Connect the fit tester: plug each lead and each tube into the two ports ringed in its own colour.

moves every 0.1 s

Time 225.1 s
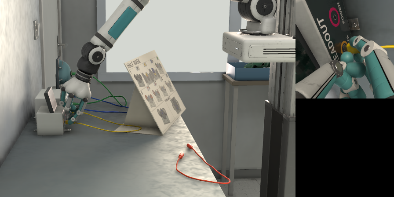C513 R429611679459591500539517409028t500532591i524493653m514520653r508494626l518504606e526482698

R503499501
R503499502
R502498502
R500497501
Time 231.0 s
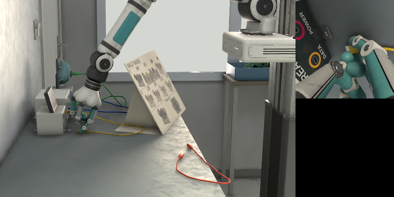C513 R439620679465593496539511409028t500532591i525492653m513520652r509494626l518504606e525483699

Rm505504500
Ri506499500m505504500
Ri506499500m504504500
Rm503505500
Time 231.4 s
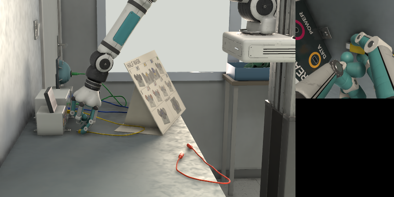C513 R439620679465593496539511409032t500532591i528491652m518524652r509494626l518504606e525483699

Ri506499500m501502499
Ri506499499m501504499
Rt500496509i506499499
Rm500500499
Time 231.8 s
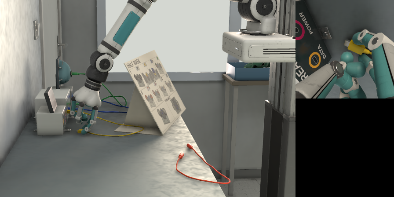C513 R439620679465593496539511409034t500531591i532490651m519528651r509494626l518504606e525483699

Ri502500500
Ri499501501m499498500
Rt500497510i495502501
R501495501i494501501
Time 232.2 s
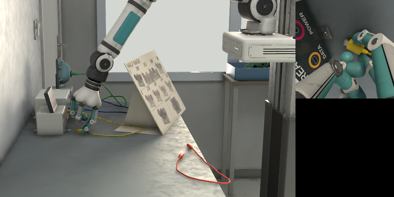C513 R439620679465593496539511409033t500531591i531491651m518526651r509493626l518503606e525483699

R502492501500502500500i494501500
R502491500500505498500i499500499m501500499r502491490
R503493500500508496500i506498499m503504499
R504495500500512495500t500496509i506498500m504504499
